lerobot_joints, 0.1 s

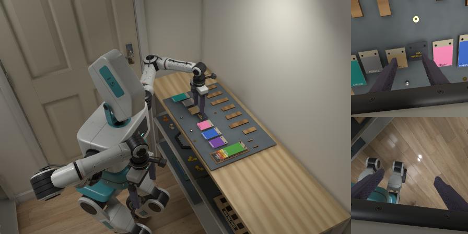R joints -10 134 46 119 -38 91 -128, 297 -224 249, 0 0 -100, 0 -100 0, 128. L joints 83 111 -72 119 98 -99 58, 257 506 76, 1 0 -100, 74 -67 1, 62. Torso joints 244. Base. Camera 726 -838 1308, -31 67 -68, 92 39 -3
{"right_j1.pos": -10.1, "right_j2.pos": 134.2, "right_j3.pos": 46.3, "right_j4.pos": 118.8, "right_j5.pos": -37.8, "right_j6.pos": 90.6, "right_j7.pos": -128.0, "right_grip.pos": 100, "left_j1.pos": 83.4, "left_j2.pos": 110.5, "left_j3.pos": -72.1, "left_j4.pos": 119.5, "left_j5.pos": 97.9, "left_j6.pos": -98.6, "left_j7.pos": 57.8, "left_grip.pos": 48, "t1.pos": 243.7, "forward.pos": 0.0, "left.pos": 0.0, "turn_left.pos": 0.0}

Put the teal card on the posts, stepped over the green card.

{"right_j1.pos": -10.0, "right_j2.pos": 134.2, "right_j3.pos": 46.3, "right_j4.pos": 118.8, "right_j5.pos": -37.8, "right_j6.pos": 90.6, "right_j7.pos": -128.0, "right_grip.pos": 100, "left_j1.pos": 83.5, "left_j2.pos": 119.0, "left_j3.pos": -73.2, "left_j4.pos": 118.5, "left_j5.pos": 98.1, "left_j6.pos": -98.2, "left_j7.pos": 48.4, "left_grip.pos": 48, "t1.pos": 243.5, "forward.pos": 0.0, "left.pos": 0.0, "turn_left.pos": 0.0}
